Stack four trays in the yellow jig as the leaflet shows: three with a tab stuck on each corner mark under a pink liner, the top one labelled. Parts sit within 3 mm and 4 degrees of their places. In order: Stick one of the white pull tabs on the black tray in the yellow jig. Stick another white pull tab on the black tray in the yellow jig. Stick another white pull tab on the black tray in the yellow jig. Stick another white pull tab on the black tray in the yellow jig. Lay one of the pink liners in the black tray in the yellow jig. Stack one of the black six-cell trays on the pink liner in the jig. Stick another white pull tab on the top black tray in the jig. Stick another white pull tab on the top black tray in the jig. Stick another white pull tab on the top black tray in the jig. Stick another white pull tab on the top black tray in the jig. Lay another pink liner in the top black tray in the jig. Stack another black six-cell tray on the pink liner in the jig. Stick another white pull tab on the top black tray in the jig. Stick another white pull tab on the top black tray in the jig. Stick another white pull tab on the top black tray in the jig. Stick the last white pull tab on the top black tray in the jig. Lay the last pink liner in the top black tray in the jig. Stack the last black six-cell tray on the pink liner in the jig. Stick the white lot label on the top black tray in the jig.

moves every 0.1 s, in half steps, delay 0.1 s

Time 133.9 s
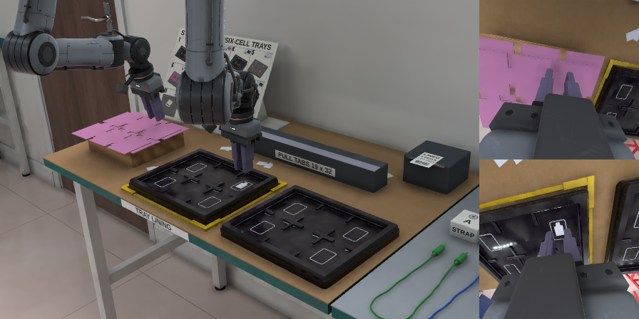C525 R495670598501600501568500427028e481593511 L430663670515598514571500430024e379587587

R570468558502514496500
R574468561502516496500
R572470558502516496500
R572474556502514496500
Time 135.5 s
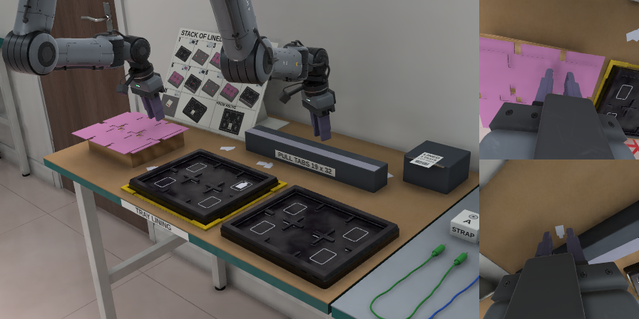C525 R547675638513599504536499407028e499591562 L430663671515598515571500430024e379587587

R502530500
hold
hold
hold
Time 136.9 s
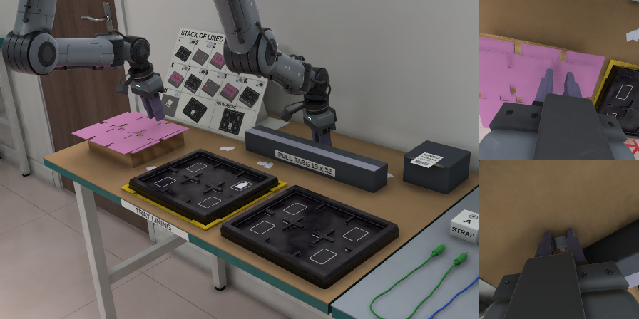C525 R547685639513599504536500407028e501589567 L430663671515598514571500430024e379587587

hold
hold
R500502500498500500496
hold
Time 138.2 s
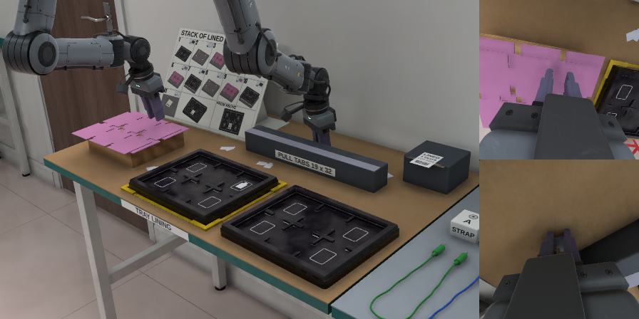C525 R548685639514599505536500407019e500590565 L431663671515598514571500430024e379587587

R496500498511500471500
R498500498511502471500
R498502500508500483500
R498502500503500494500
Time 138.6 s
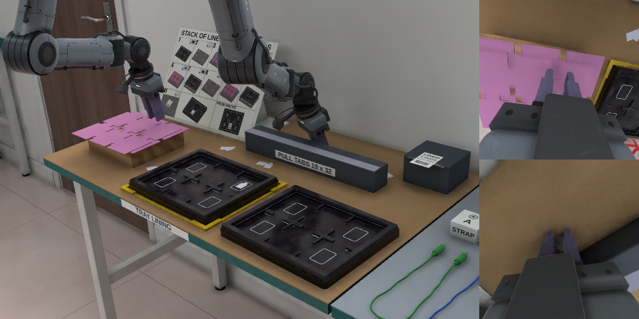C525 R547684639534593513535500406019e496592558 L430663671515598514571500430024e379587587

R500492500
R500476500
R500450498
R498428496
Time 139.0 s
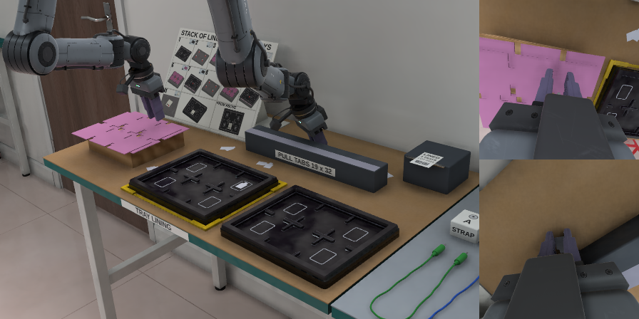C525 R547680639535593513535500406019e496593555 L430663671515598514571500430024e379587587

R494424495e512506463
R494434495498498500500
R494452495
R494472495
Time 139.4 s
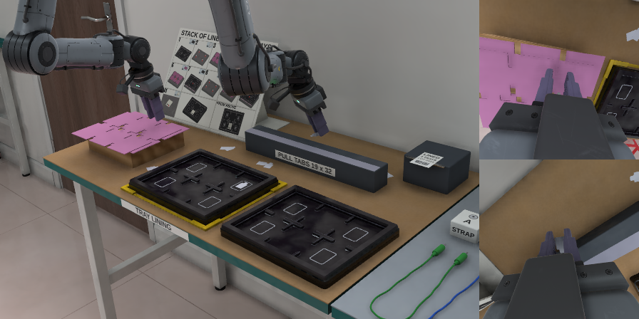C525 R546665638535593514536500407019e499594549 L430663671515598514571499430024e379587587

R492482495
R491486491500498502500
R487488489
R480490482500496500500
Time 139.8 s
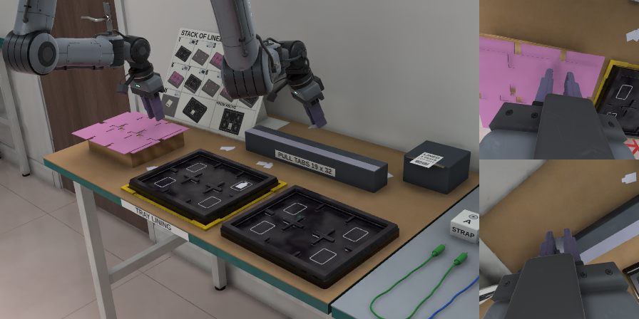C525 R544661636534593514537500407019e499595545 L430663671515598514571500430024e379587587

R469492474500494500500
R460494465500494502500
R445496452498492504500
R432498440498488502500
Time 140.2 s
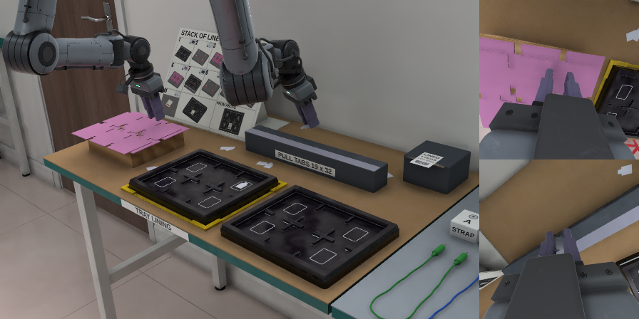C525 R536659630533593515541500409019e498596535 L430663671515598514571500430024e379587587

R426502437498488502500
R428504438498488504500
R436504445500490504500
R438508447500490502500
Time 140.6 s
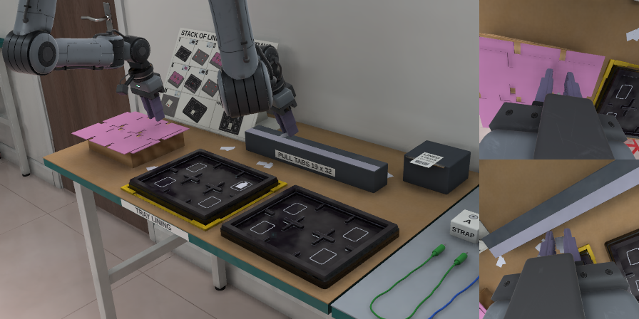C525 R520659616529594517549500413019e497595520 L430663671515598514571500430024e379587587

R432514442498488502500
R426516437498488502500
R423518435498488504500
R423518433498488504500e501486454
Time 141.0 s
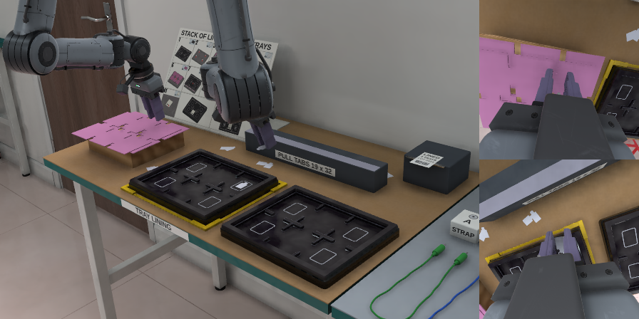C525 R504662603526595518557500418019e496592509 L430663671515598514571500430024e379587587

R423518433498488502500
R425516435498486502500
R426516437498488504500
R434516444498490502500
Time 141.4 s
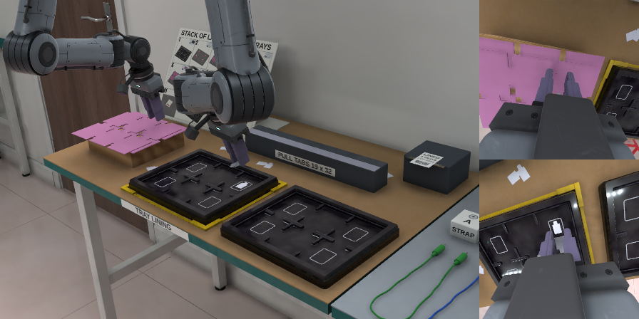C525 R487665589522596519565500424019e495589500 L430663671515598514571500430024e379587587

R449516456498492502500
R463514470498494502500
R478512479
R483514486500496500500
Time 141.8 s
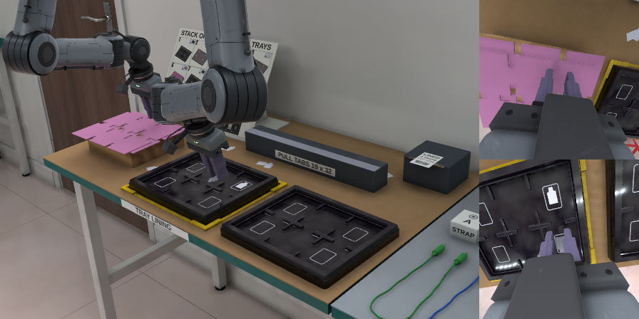C525 R477669580520596519569500427019e492588496 L430663671515598514571500430024e379587587

R487518490
R491522491
R493526493
R492526495500498502500
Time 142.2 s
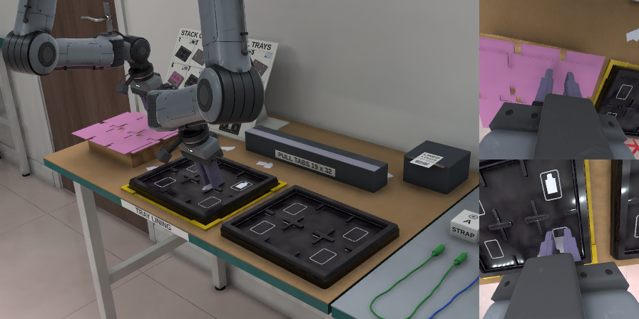C525 R474673578520596519570500428019e491587495 L430663671515598514571500430024e379587587

R496516498
hold
hold
hold
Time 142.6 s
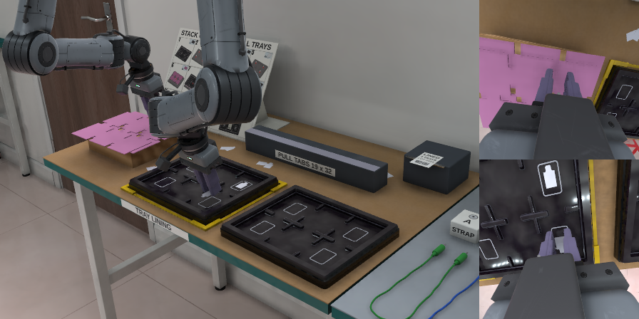C525 R473676577519596520570500429019e490587495 L430663671515598514571500430024e379587587

R502512500500502500507e503502506
R502524500
R502524502
R498516500
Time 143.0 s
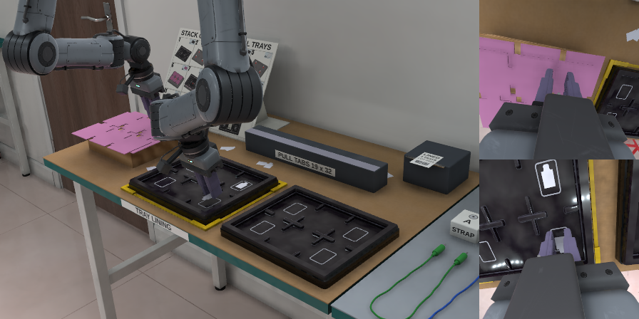C525 R474679578520596519570500428019e490588496 L430663671515598514571500430024e379587587

R500510500500500500500
R500506500500500500510
R500502500500500500506
hold
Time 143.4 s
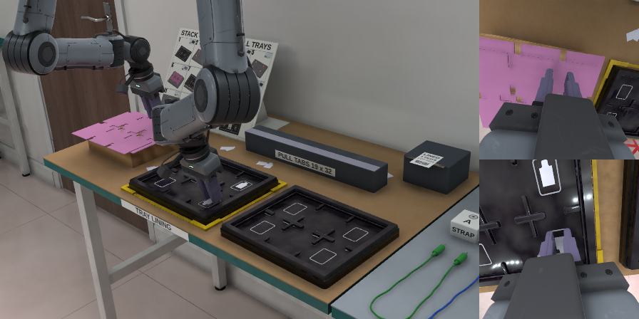C525 R474681578520596519570500428019e490588496 L430663671515598514571500430024e379587587

hold
hold
hold
R498500500498500502500
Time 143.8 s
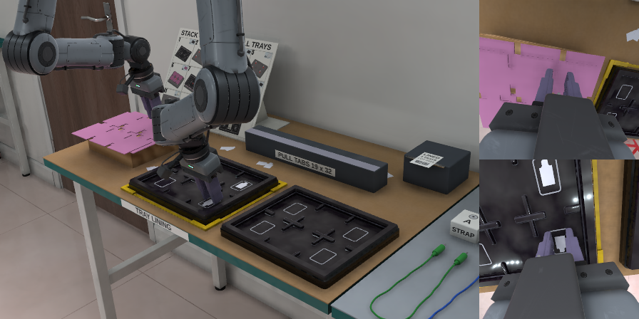C525 R474681578520596519570500428025e490588496 L430663671515598514571500430024e379587587

R491496491489500511500
R484492484482500518500
R489494489487500513500
R496498498493500505500
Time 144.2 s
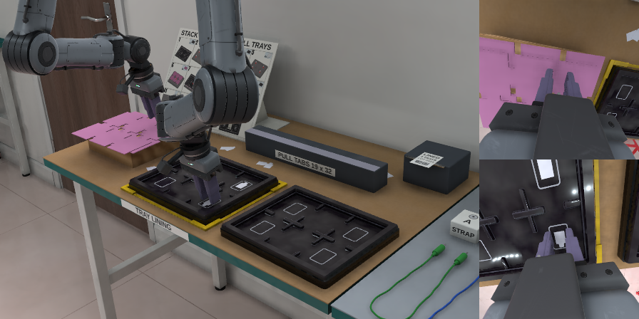C525 R471680575511599511570500428025e489587495 L430663671515598514571500430024e379587587

R500500500
R500500500500500500488
L500500500
hold
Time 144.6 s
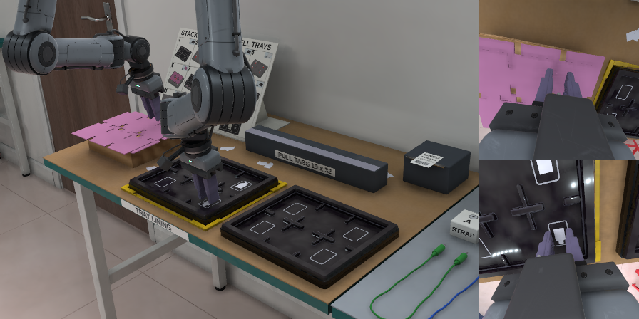C525 R471680575510599509570500428025e489587495 L430663671515598514571500430024e379587587

hold
hold
hold
R500502500498500502500
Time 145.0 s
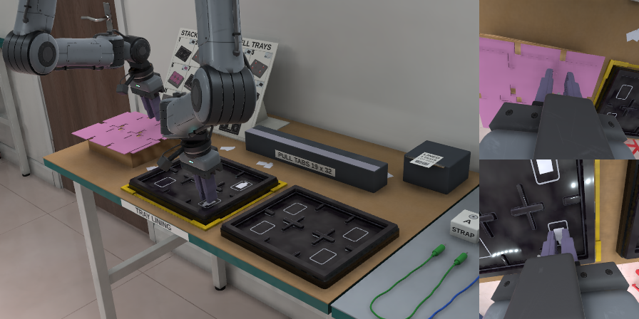C525 R471680575510599509570500428013e489587495 L430663671515598514571500430024e379587587

R500506502489500511500
R500510500482500518500
R502514500486500515500
R500516498
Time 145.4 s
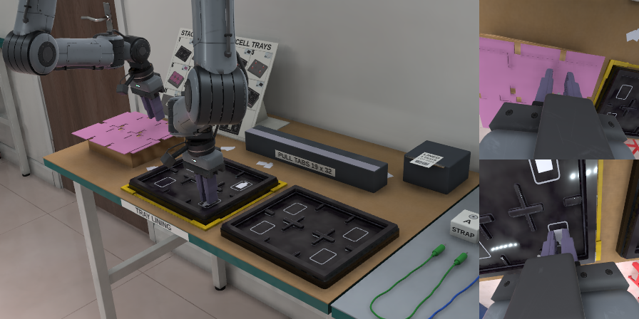C525 R471682576501600501570500428013e482588496 L430663671515598514571500430024e379587587

R500510498
hold
hold
R502494496500500500512 L525500497500504502503
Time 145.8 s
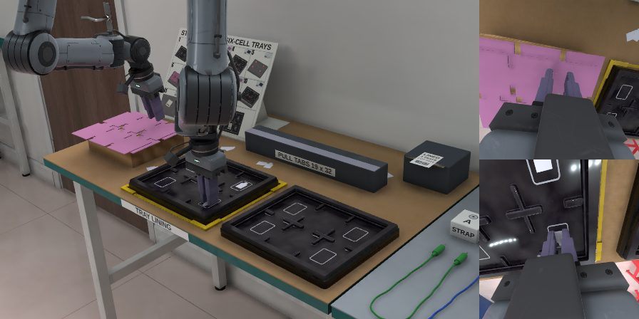C525 R471682576500600500570500428013e481588496 L430663671515598514571500430024e379587587

R507478495 L551502494500506502500
R523468494502500498500 L572504488498508502500
R543468491502500496500 L586504485498510502500
R566472485502500496500 L592504484498512502500
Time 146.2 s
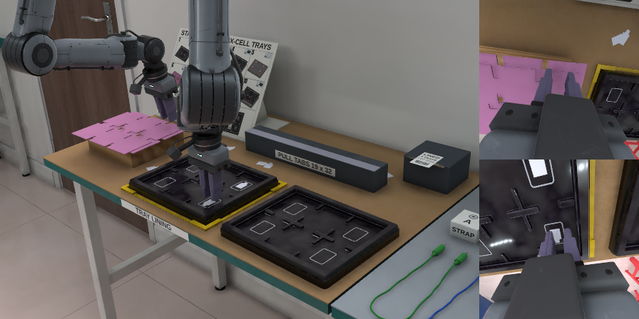C525 R476677574501600501570500428025e484586492 L445663668514598513567500425027e376590597

R580478483505498494500 L590504486498512502500
R589482480507498495500e492476465 L584508485498510502500
R595482478507500495500e481480470 L578514487498510502500
R595482480507500495500e470484481 L574528488498510502500
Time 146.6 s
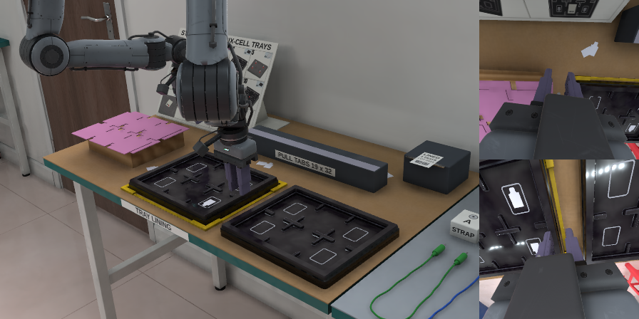C525 R495672569505600505570500429025e482581484 L464665665513599510560500420027e382594610

R593482480505500494500e465490492 L574540488498508502500
R593482480505500494500e462496502 L576546488498510502500
R595484478505500492500e464504512 L574546488498510502500
R595484478505500492500e472510519 L559538491500508500500
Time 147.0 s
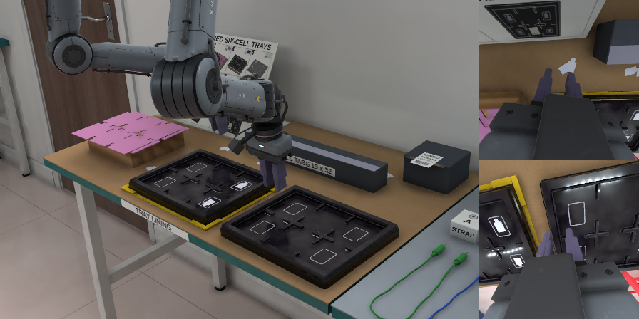C525 R516668564509599509571500429025e473580485 L480675662512599508554500416027e395596619

R593482478507500495500e481516528 L543528493500504500500
R593482478507500495500 L523514496
R591484480505500494500
R572486484504500496500 L498500500500502500500
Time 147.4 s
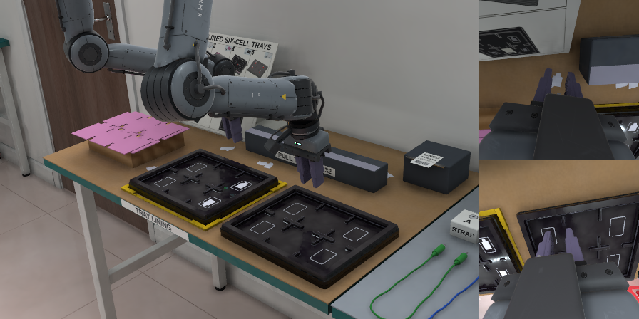C525 R537664559514598513571500429025e471584492 L486679661512599507553500415027e401597621

R552490488 L498500500
R527496493500500498500
hold
hold
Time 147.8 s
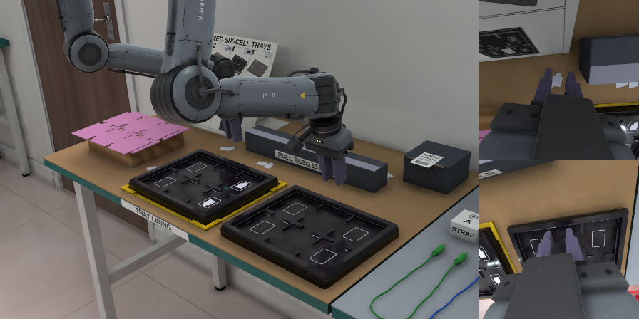C525 R544663557515598514571500429025e473586494 L486679661512599507552500415027e401597621

hold
L500518500
L498536500
R500500500 L498532500500502500500
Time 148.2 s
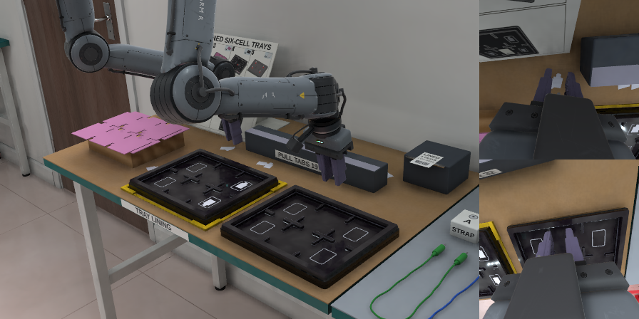C525 R543663557515598514571500429025e473586494 L486683661512599507552500415027e402597622

L500518500
L500508500
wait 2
L500504500
L500502500
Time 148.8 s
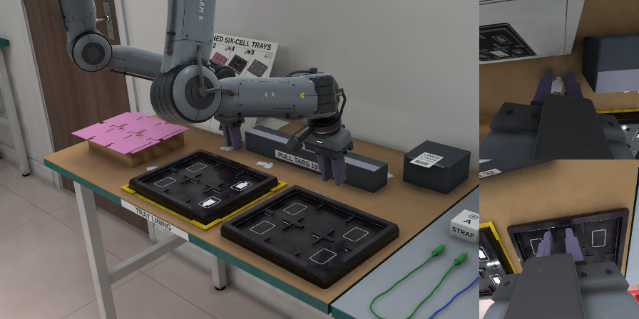C525 R543663558515598514571500429025e473586494 L486685661512599507551500414027e403597622

hold
L500502500500500500497
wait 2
L500502500500500498496
hold
L500502500500500500497
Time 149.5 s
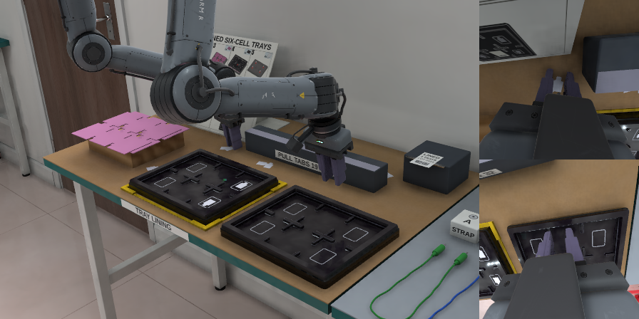C525 R543663558515598514571500429025e473586494 L486685661512599507551500414023e403597622

hold
L500502500500500500497
hold
L500502500
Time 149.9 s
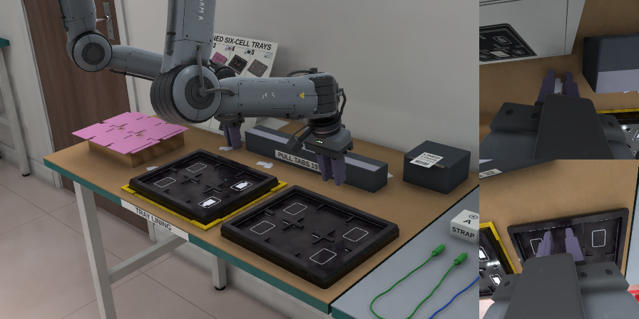C525 R543663558515598514571500429025e473586494 L486685661512599507551500414019e403597622

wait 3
L498504500
L498504502
L496504504
L495504506
L493504505
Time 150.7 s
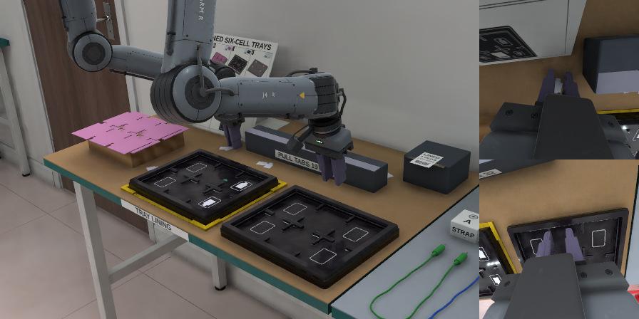C525 R543663558515598514571500429025e473586494 L486685662512599507551500414019e403597622

hold
hold
hold
L498504500507500489496
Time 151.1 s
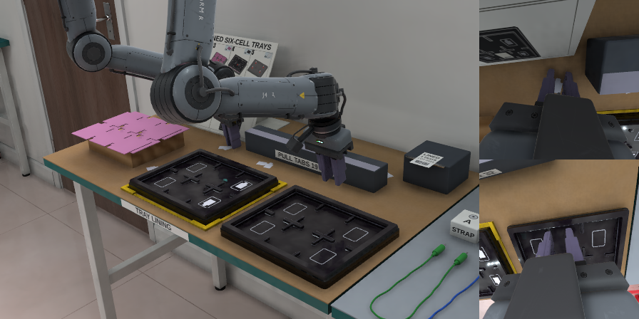C525 R543663558515598514571500429025e473586494 L485685662512599507551500414019e403597622

L498502500515500477509
L494502497517500472500
L496502498515500474500
L498502498510500485500
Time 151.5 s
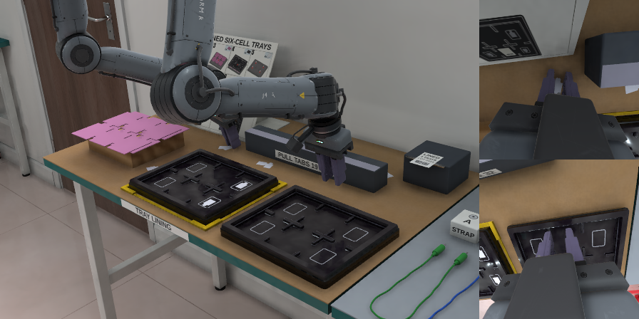C525 R543663558515598514571500429025e473586494 L485684662528595517551500414019e393596618

L498502498
L500492500
L498480496500498500500
L490468483498496502500
